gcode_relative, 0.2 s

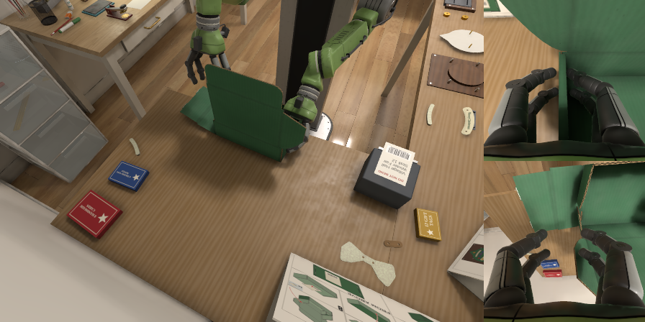R 469 -162 953, 30 -3 -95, 9 100 0, 51, tips 19 -34 147, 18 33 146, -18 32 147, -18 -33 146. L 521 112 840, 80 -8 -59, -10 -100 0, 13, tips 18 9 146, 18 -20 146, -18 -16 146, -18 18 146. Base. Camera 946 219 1463, -45 -27 -85, -44 90 -6

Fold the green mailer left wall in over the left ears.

T1 G91 G1 X17.7 Y-16.5 Z0.6 A0.0 B0.0 C0.0 S50.9
T2 G91 G1 X0.0 Y0.0 Z0.0 A0.0 B0.0 C0.0 S0.0
T2 M100 (thumb) 0.0 -15.4 -8.6
T2 M100 (index) 0.0 22.5 -11.1
T2 M100 (middle) 0.0 21.8 -12.1
T2 M100 (ring) 0.0 -21.6 -12.0
